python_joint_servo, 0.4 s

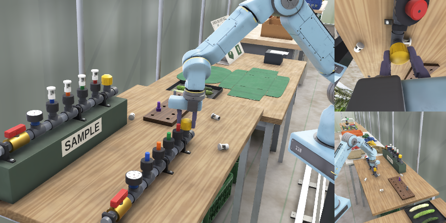R joints 19 38 10 97 -22 52 -80, 584 -115 85, 0 0 -100, 88 -48 0, 35. Torso joints 512. Base. Camera 1078 882 571, -35 -86 -37, -93 36 5
arm.servo_j([0.338, 0.669, 0.178, 1.697, -0.393, 0.916, -1.401])
arm.gripper.move(0.035)
torso.move(0.512)
base.move(0.000, 0.000, 0.000)

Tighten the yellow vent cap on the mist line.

arm.servo_j([0.157, 0.685, -0.060, 1.656, -0.192, 0.930, -0.645])
arm.gripper.move(0.027)
